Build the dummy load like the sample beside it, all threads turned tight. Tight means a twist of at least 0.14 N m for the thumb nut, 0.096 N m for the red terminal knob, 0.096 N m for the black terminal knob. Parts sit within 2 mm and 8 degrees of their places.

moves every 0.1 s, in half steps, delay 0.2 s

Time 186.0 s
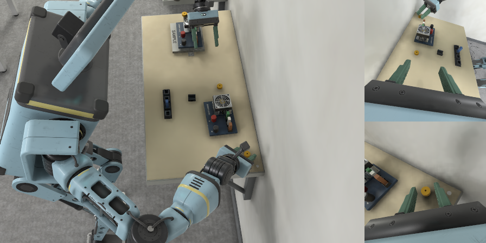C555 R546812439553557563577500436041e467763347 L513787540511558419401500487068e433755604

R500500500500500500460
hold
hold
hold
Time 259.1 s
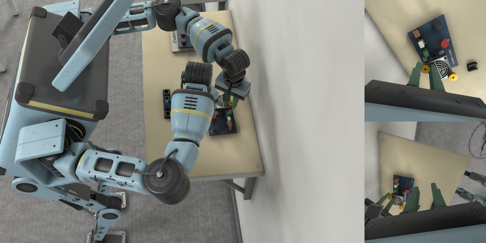C555 R503772445501600500414501449029e482733372 L533800481502600500421501561020e479742537

L500500500500604500500
L500500500500604500500
L500500500500602500500
L500500500500602500500e502498496
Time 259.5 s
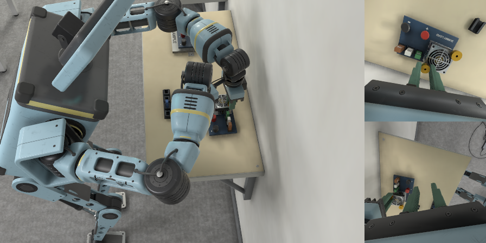C555 R503772445501600500414501449029e482733372 L533800481502600500497500600020e480744538

L500500500500580500500
L500500500500540500500
hold
hold
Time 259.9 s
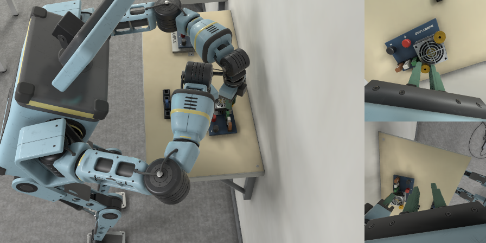C555 R503772445501600500414501449029e482733372 L533800481502600500555499584020e480744538

L500500500500498500510
L500500500500498500509
hold
hold
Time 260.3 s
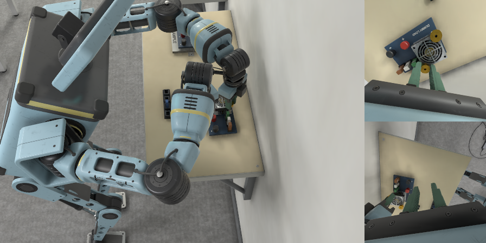C555 R503772445501600500414501449029e482733372 L533800481502600500558499581030e480744538

L500500500500494500500
L500500500500458500500
L500500500500418500500
L500498500500400500500
